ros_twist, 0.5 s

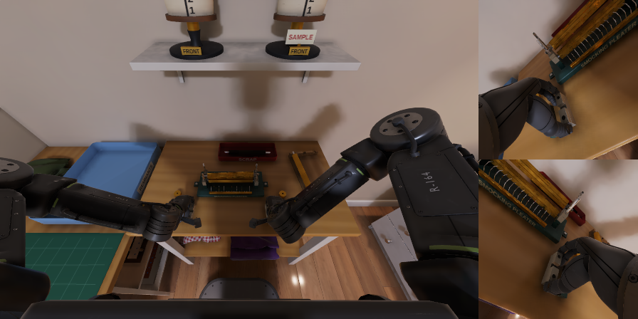R 367 -109 20, 0 0 -100, 100 -10 0, 46, tips 12 10 106, 20 77 106, 5 62 104, -8 34 54, -18 33 49. L 369 182 21, 0 0 -100, -100 -8 0, 47, tips 11 -9 104, 21 -75 105, 5 -63 103, -8 -34 53, -18 -33 48. Base. Head 0 49. Camera 132 1 586, 66 0 -75, 0 -100 0

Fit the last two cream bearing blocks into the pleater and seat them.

right_twist: {linear: {x: 0.004, y: 0.000, z: 0.047}, angular: {x: 0.00, y: 0.00, z: 0.00}}
right_gripper: {position: 0.000}
right_thumb: {thumb_x: 0.002, thumb_y: -0.020, thumb_z: 0.009}
right_index: {index_x: -0.002, index_y: -0.003, index_z: -0.002}
right_middle: {middle_x: 0.001, middle_y: 0.003, middle_z: 0.006}
right_ring: {ring_x: 0.000, ring_y: 0.000, ring_z: -0.007}
right_little: {little_x: 0.000, little_y: 0.000, little_z: -0.006}
left_twist: {linear: {x: 0.004, y: 0.001, z: 0.047}, angular: {x: 0.00, y: 0.00, z: 0.00}}
left_gripper: {position: 0.036}
left_thumb: {thumb_x: 0.000, thumb_y: 0.047, thumb_z: 0.012}
left_index: {index_x: 0.002, index_y: -0.019, index_z: 0.004}
left_middle: {middle_x: 0.000, middle_y: -0.018, middle_z: 0.006}
left_ring: {ring_x: 0.000, ring_y: 0.000, ring_z: -0.006}
left_little: {little_x: -0.001, little_y: -0.002, little_z: -0.006}
cmd_vel: {linear: {x: 0.000, y: 0.000}, angular: {z: 0.000}}
head: {pan: 0.00, tilt: 0.00}
